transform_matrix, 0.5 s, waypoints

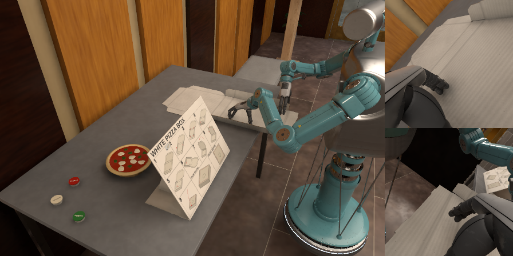R 363 -78 44, -14 8 -99, 3 100 7, 96, tips 17 -15 122, 22 106 124, 4 106 125. L 553 93 15, 3 -1 -100, -98 20 -3, 96, tips 15 13 123, 21 -105 124, 4 -105 124. Base. Camera 206 1326 885, 37 -72 -59, -89 -45 -2
right matrix: -0.990 0.029 -0.141 0.363 0.019 0.997 0.075 -0.078 0.143 0.072 -0.987 0.044; gripper: 0.096; thumb: 0.017 -0.015 0.122; index: 0.022 0.106 0.124; middle: 0.004 0.106 0.125
left matrix: -0.205 -0.978 0.029 0.553 -0.979 0.205 -0.006 0.093 0.000 -0.030 -1.000 0.015; gripper: 0.096; thumb: 0.015 0.013 0.123; index: 0.021 -0.105 0.124; middle: 0.004 -0.105 0.124
base: 0.000 0.000 0.000

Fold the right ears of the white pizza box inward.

right matrix: -0.969 0.215 -0.120 0.414 0.203 0.974 0.104 -0.043 0.139 0.077 -0.987 0.042; thumb: 0.016 -0.012 0.123
left matrix: -0.208 -0.978 0.005 0.551 -0.978 0.208 -0.001 0.094 0.000 -0.005 -1.000 0.006; thumb: 0.015 0.012 0.123; index: 0.020 -0.105 0.124; middle: 0.005 -0.107 0.126
